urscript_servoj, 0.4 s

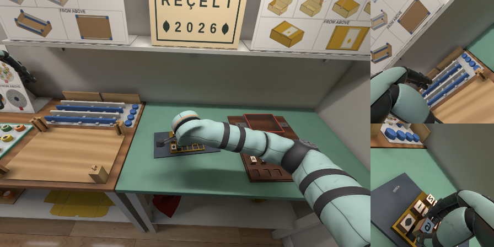R joints 71 36 -57 106 69 -110 109, 562 -47 57, 0 0 -100, 100 0 0, 19, tips 13 23 105, 20 55 105, 5 54 106. L joints 104 94 -61 112 119 -97 75, 523 305 328, 0 0 -100, -100 0 0, 81, tips 13 10 103, 18 -89 104, 3 -90 105. Torso joints 187. Base. Camera 208 -10 508, 70 -11 -70, -13 -99 3
servoj([1.2431, 0.6306, -0.9903, 1.8444, 1.2065, -1.9253, 1.9015]) # right
rq_move(195) # right
set_thumb([0.013, 0.023, 0.105]) # right
set_index([0.020, 0.055, 0.105]) # right
set_middle([0.005, 0.054, 0.106]) # right
servoj([1.8176, 1.6416, -1.0689, 1.9629, 2.0710, -1.6900, 1.3152]) # left
rq_move(0) # left
set_thumb([0.013, 0.010, 0.103]) # left
set_index([0.018, -0.089, 0.104]) # left
set_middle([0.003, -0.090, 0.105]) # left
set_torso([0.187])
set_base([0.000, 0.000, 0.0000])

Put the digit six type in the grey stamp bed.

servoj([1.2213, 0.6296, -0.9980, 1.8320, 1.1617, -1.8709, 1.8528]) # right
rq_move(241) # right
set_thumb([0.014, 0.040, 0.100]) # right
set_index([0.019, 0.046, 0.103]) # right
set_middle([0.005, 0.046, 0.102]) # right
set_base([0.000, 0.000, 0.0001])
